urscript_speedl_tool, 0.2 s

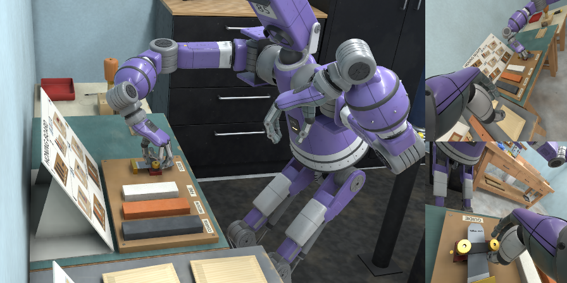R -98 775 1358, 0 100 -1, 96 0 -28, 32, tips 15 23 125, 24 70 125, 6 71 126, -10 40 66. L 211 494 1024, 0 100 0, 95 0 -30, 30, tips 15 -24 124, 21 -69 126, 4 -69 125, -12 -70 122. Base. Camera 834, 4 45 89, 100 -9 0

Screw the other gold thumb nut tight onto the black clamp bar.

speedl(in_tool([0.003, -0.001, 0.003, 0.00, 0.03, -2.06]), a=5) # right
rq_move(169) # right
set_thumb([0.000, 0.000, 0.000]) # right
set_index([0.000, 0.000, 0.000]) # right
set_middle([0.000, 0.000, 0.000]) # right
set_ring([0.000, 0.000, 0.000]) # right
speedl(in_tool([0.000, 0.000, 0.000, 0.00, 0.00, 0.00]), a=5) # left
rq_move(175) # left
set_thumb([0.000, 0.000, 0.000]) # left
set_index([0.000, 0.000, 0.000]) # left
set_middle([0.000, 0.000, 0.000]) # left
set_ring([0.000, 0.000, 0.000]) # left
set_base([0.000, 0.000, 0.00])
